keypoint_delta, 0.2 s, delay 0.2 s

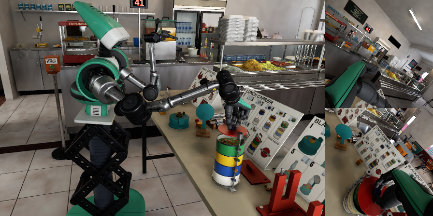R 281 388 863, 1 100 1, 72 -1 69, 18, tips 15 29 125, 24 61 125, 6 63 125, -10 43 56, -22 41 51. L 68 115 1665, 88 17 44, 40 21 -89, 96, tips 15 12 123, 21 -106 124, 4 -106 125, -13 -107 122, -28 -104 102. Base. Camera 646, 1 35 94, 100 -2 0

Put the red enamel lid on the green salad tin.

R501502502510500511489501490t502517495i498490497m499493497r500500500l501499500 L500500501 B500500500
